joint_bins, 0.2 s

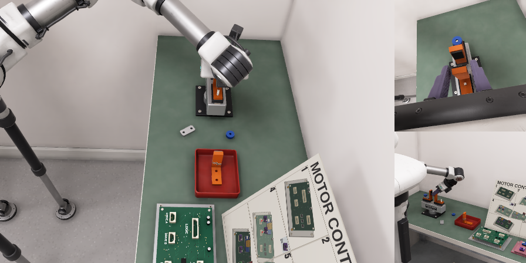R joints -44 110 103 94 103 110 -133, 780 146 151, -1 72 -70, 100 1 -1, 37. Torso joints 633. Base. Camera 682 -535 781, 5 60 -80, 100 0 6

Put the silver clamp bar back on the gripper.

128 133 123 130 124 131 131 86 128 128 128 128
